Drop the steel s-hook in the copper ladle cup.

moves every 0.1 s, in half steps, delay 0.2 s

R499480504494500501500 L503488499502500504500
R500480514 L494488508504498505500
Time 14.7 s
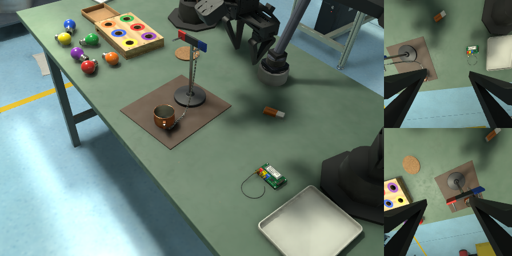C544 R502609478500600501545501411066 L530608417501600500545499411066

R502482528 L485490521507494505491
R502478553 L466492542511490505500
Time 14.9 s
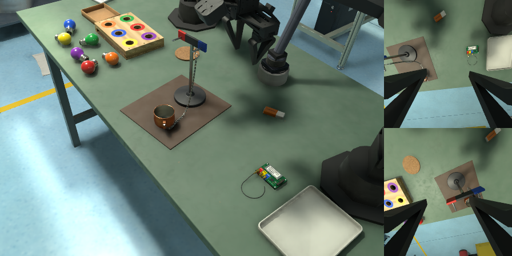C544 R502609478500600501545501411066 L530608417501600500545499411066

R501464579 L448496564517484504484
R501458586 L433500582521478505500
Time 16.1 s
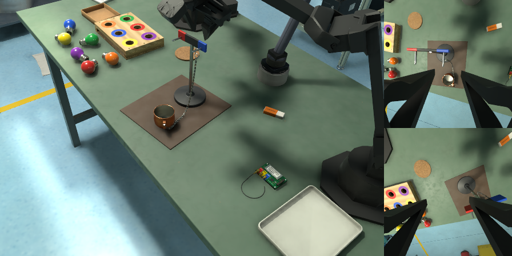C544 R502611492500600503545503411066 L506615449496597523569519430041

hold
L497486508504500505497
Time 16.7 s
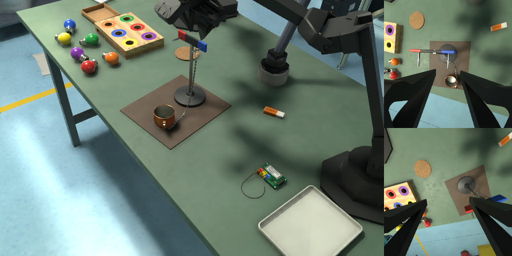C544 R502611492500600503545503411066 L505616451495597523569520430038

L513518519
L510510517
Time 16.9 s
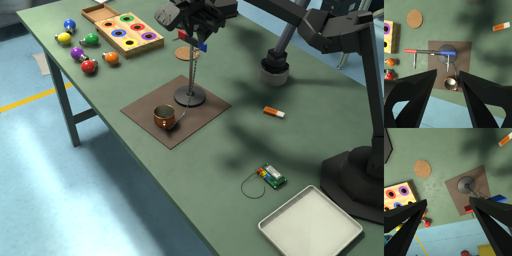C544 R502611492500600503545503411066 L504622452496597523570519431035

L507510515506500509500
L506508512505500506500
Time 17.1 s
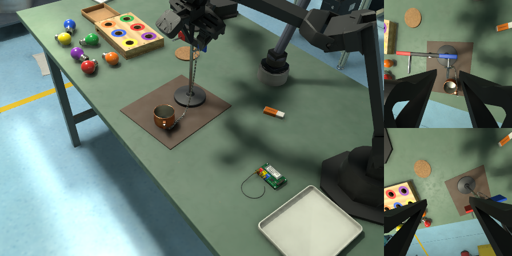C544 R502611492500600503545503411066 L505627454497597523570519431035

L506496509
hold
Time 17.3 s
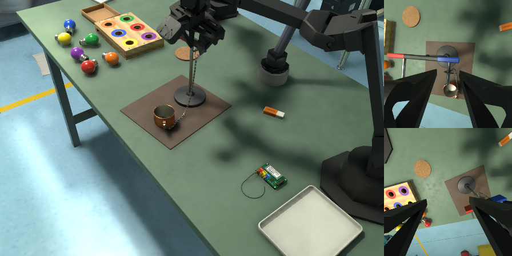C544 R502611492500600503545503411066 L505631455497597523570519431035

hold
hold
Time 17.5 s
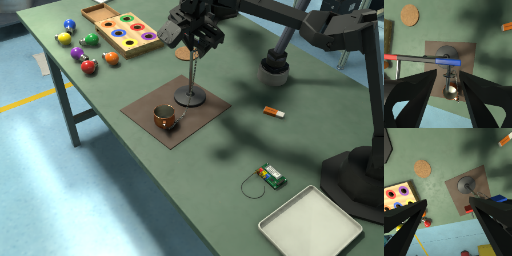C544 R502611492500600503545503411066 L505633455497597523570519431035

L503468502504502508465
hold
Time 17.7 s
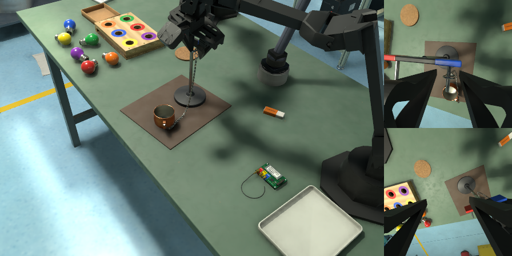C544 R502611492500600503545503411066 L505633455497597523570519431035

hold
hold
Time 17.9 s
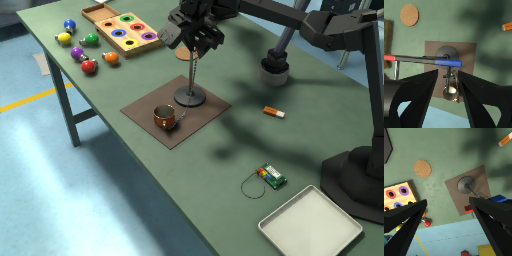C544 R502611492500600503545503411066 L505633455497597523570519431030

hold
hold
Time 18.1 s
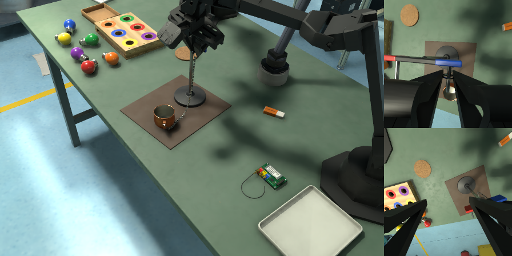C544 R502611492500600503545503411066 L505633456496597523570519431014

L503468499
L496472492502500504500
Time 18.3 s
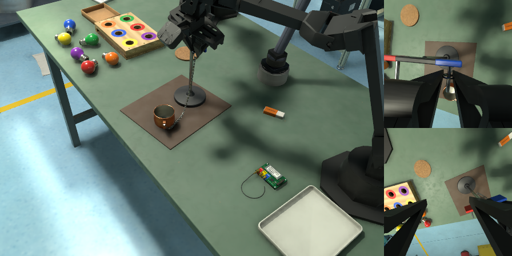C544 R502611492500600503545503411066 L505633456496597523570519431014

L486476485
L475474473
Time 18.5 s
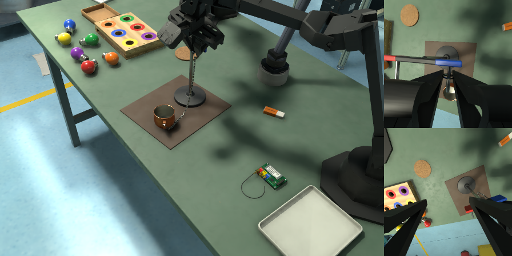C544 R502611492500600503545503411066 L505633456496597523570519431014

L464478465
L455484456502498501500
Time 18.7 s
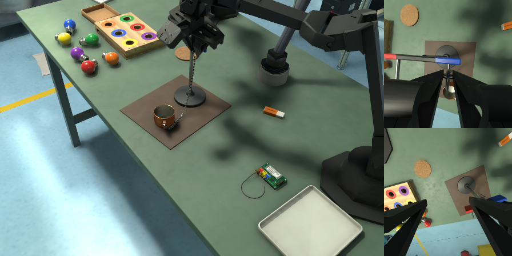C544 R502611492500600503545503411066 L505633454496597523570519431013

L448492452
L443520448
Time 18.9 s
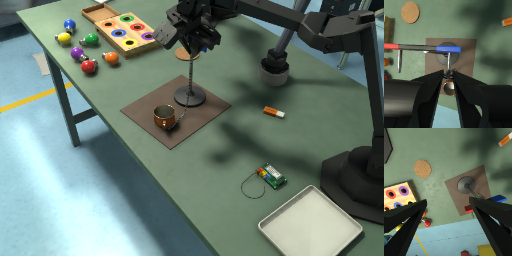C544 R502611492500600503545503411066 L502632452496597523570519431013

L440552446
L437578444
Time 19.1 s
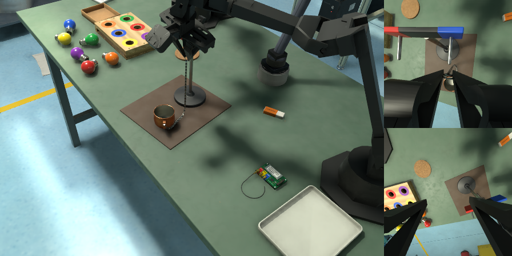C544 R502611492500600503545503411066 L498632448497597523570519431013

L438594442
L445600450
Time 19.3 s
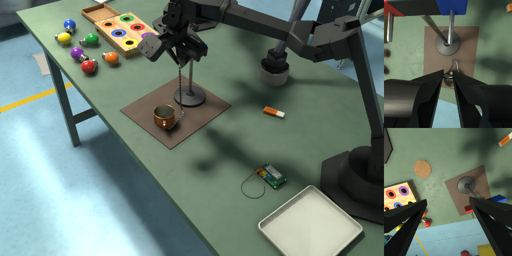C544 R502611492500600503545503411066 L494637444496597523570519431014

L457598460
L467592474
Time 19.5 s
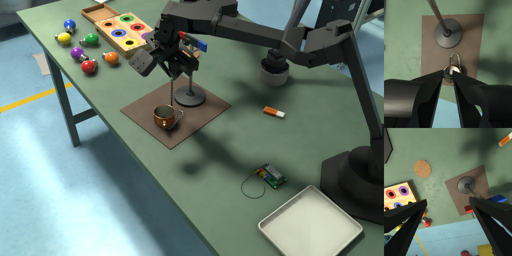C544 R502611492500600503545503411066 L489645439496597523570519431014

L476586486
L485572494
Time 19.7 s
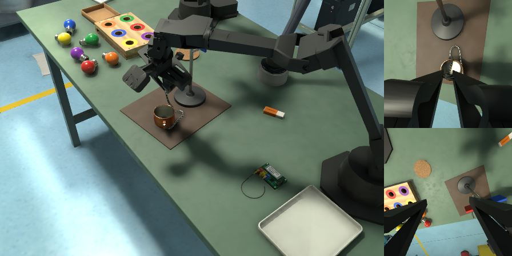C544 R502611492500600503545503411066 L486653436496597523570519431014

L492556502502500501500
L497532505
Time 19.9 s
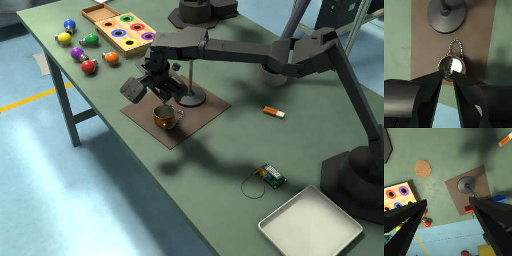C544 R502611492500600503545503411066 L484660435496597523570519431014

hold
hold
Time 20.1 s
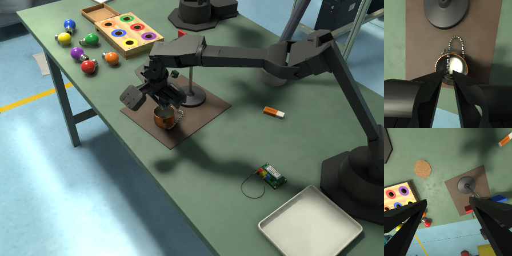C544 R502611492500600503545503411066 L483664435496597523570519431014

hold
hold
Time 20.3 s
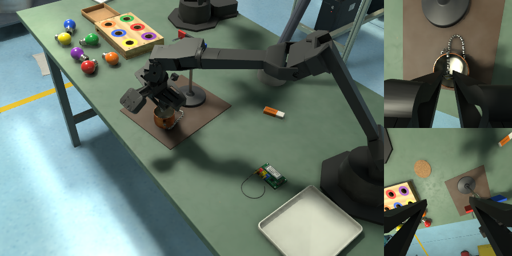C544 R502611492500600503545503411066 L483666435496597523570519432013

hold
L499482504502502504500
L500472507504502508500
L503474509503500509500
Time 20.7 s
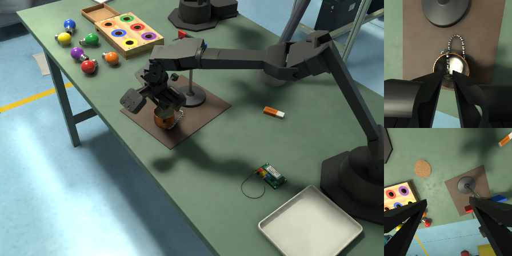C544 R502611492500600503545503411066 L483666435496597523570519432013

L503476509503500509510
L503468509503500509507
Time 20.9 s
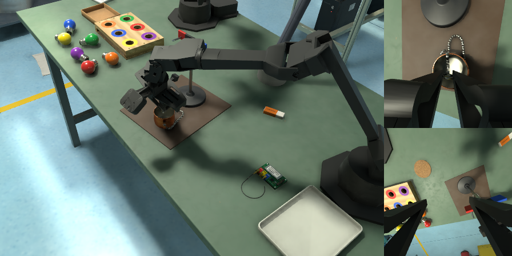C544 R502611492500600503545503411066 L484667435496597523570519431014

hold
L495454507
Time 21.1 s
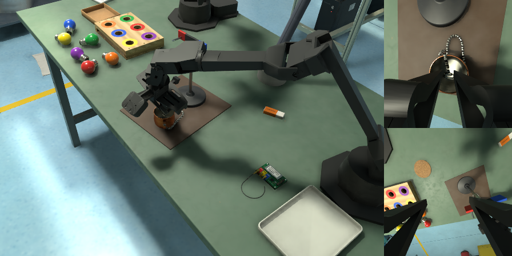C544 R502611492500600503545503411066 L484669436497597523570519431021

L494446505
L490432500
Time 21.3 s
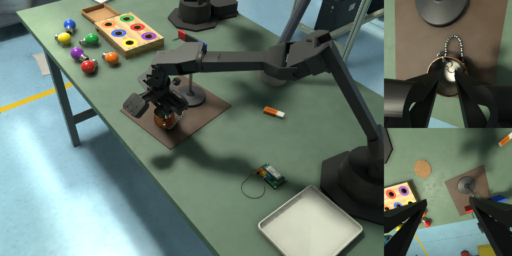C544 R502611492500600503545503411066 L485670436497597523570518431021

L488416496504498512506
L488392489
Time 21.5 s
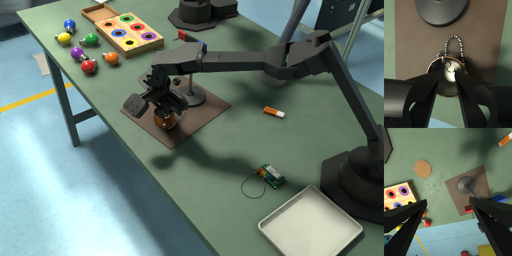C544 R502611492500600503545503411066 L485670436497597523570518431021

L487370484504498515523
L490350479
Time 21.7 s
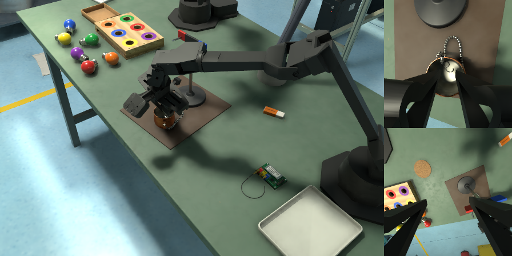C544 R502611492500600503545503411066 L485669436498597523570517431026

L496338478504498515525
L499338477
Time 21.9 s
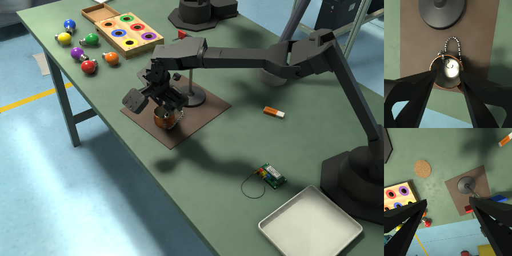C544 R502611492500600503545503411066 L485664434498597523571518431040

L500344478505498513513
L499364480
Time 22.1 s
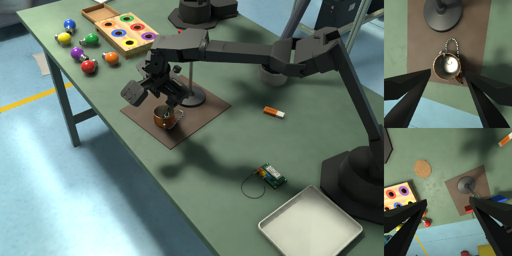C544 R502611492500600503545503411066 L485656433497597523571518432058

L500384483
L500406490
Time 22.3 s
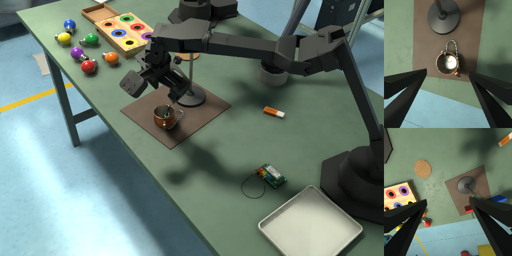C544 R502611492500600503545503411066 L486649431497597523571518432066

hold
hold
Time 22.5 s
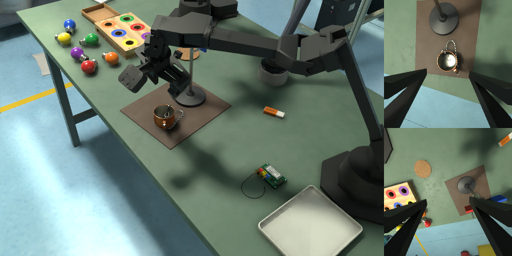C544 R502611492500600503545503411066 L486645430497597523571518432066

hold
hold
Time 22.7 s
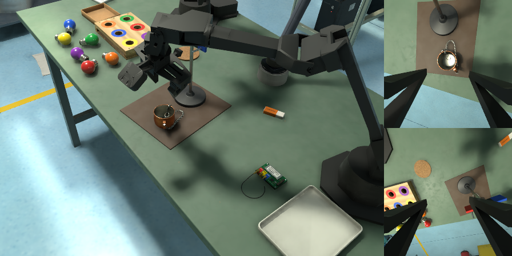C544 R502611492500600503545503411066 L486644429497597523571518432066

hold
hold
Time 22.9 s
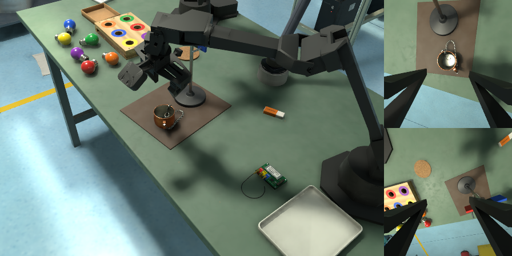C544 R502611492500600503545503411066 L486643429497597523571518432066

R500470510
hold
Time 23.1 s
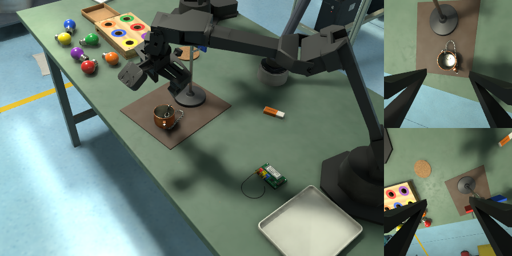C544 R502611492500600503545503411066 L486643429497597523571518432066

hold
hold
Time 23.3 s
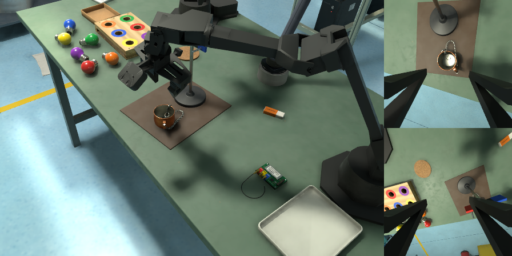C544 R502611492500600503545503411066 L486643429497597523571518432066

hold
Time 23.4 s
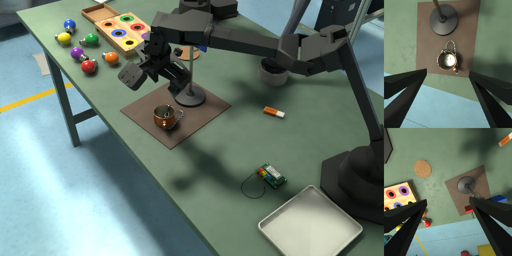C544 R502611492500600503545503411066 L486643429497597523571518432066

hold
hold
hold
hold
hold
hold
L498438499504500512500
done
